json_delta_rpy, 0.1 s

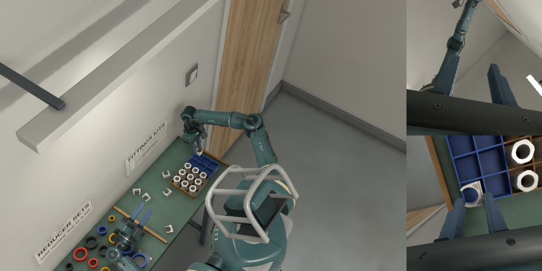R 489 -407 85, -28 1 -96, 3 100 0, 28. L 445 30 200, -1 -94 34, 47 29 83, 42. Base. Camera -111 683 1764, 29 -55 -78, -83 -55 8

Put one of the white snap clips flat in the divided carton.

{"right": {"position": {"x": -0.1, "y": -0.4, "z": -9.0}, "rotation": {"roll": 1.6, "pitch": -0.3, "yaw": 0.6}, "grip": 0.22}}
